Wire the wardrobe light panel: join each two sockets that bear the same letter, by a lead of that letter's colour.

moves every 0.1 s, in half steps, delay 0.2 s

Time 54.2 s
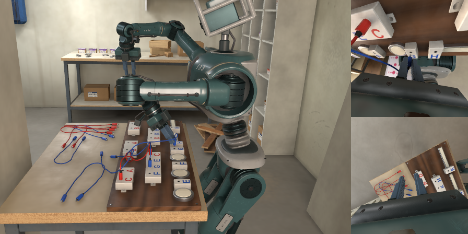C518 R447576636505597526598500481026e498526673 L501627549557579478536500593011e467560490

L500512500
L500510500
L500510500
L500514500
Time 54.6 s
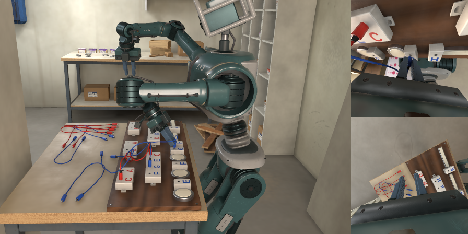C518 R447576636505597526598500481026e498526673 L501629549557579478536500593011e467562490

L500516500
L500516500
L500516500
hold
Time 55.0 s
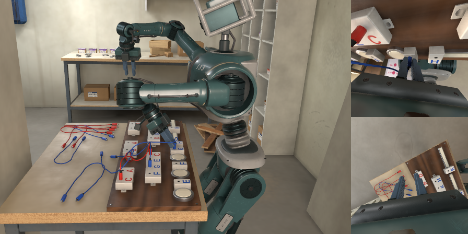C518 R447576636505597526598500481026e498526673 L501631549558578477536500593011e467563491

hold
L500508500501500502500
L500500500500500500515
hold
L500498500
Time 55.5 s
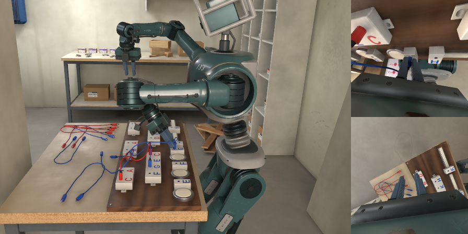C518 R447576636505597526598500481026e498526673 L501631549559578477536500593015e467563491

hold
L496498502
L482494504
L468484507
